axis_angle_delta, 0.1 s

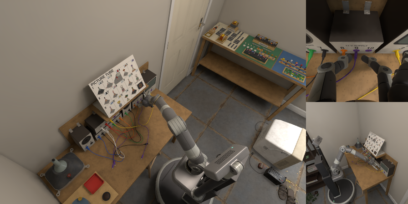R 762 -168 85, 67 -3 -75, -5 -100 0, 26, tips 0 -26 177, 30 125 157, 0 23 179, -30 125 157. Camera 117 593 1460, 33 -49 -81, -77 -63 7

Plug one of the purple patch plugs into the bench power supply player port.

position: 0.4 0.1 -0.8; gripper: 2.1; thumb: 0.0 0.3 -0.1; index: 0.0 0.0 0.0; middle: 0.0 -0.2 0.0; ring: 0.0 0.0 0.0
